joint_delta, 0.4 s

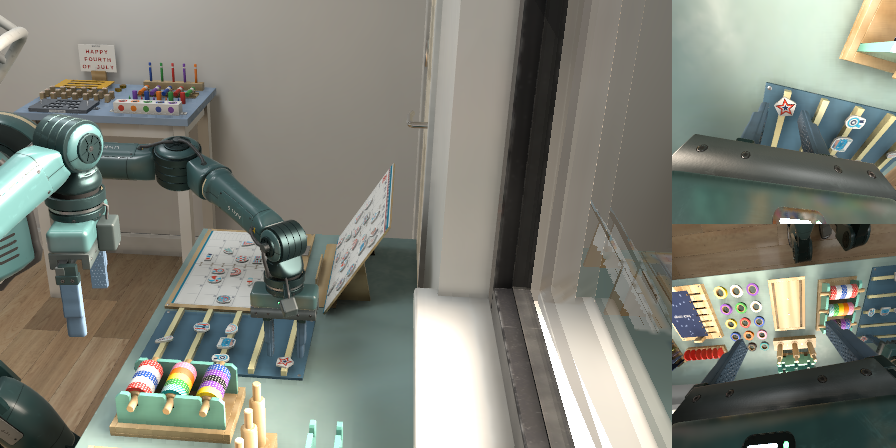R joints 130 68 -93 121 -59 110 -122, 316 -284 295, 0 0 -100, 0 100 0, 110. L joints 89 4 -103 57 -84 79 -45, 557 10 31, 0 1 -100, -99 13 0, 42. Torso joints 326. Base. Camera 576 -1168 795, 5 91 -41, 100 -5 2

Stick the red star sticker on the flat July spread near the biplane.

L486497494494493487499500 B500500500
